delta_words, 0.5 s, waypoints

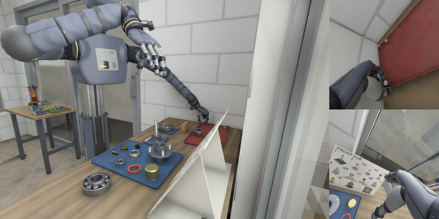R -49 7 541, 0 100 0, 74 0 -67, 96, tips 15 -12 123, 21 106 124, 4 106 125, -13 107 122, -28 104 102. L 314 395 1214, 7 95 30, -97 0 24, 15, tips 15 -26 124, 15 -67 125, 6 -43 74, -10 -40 66, -21 -39 59. Base. Camera 426, 0 24 97, 100 -2 0

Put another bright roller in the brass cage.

R right 0 L right 0 close 14t500491500i501511500m500500500r500500500l500500500 B500500500
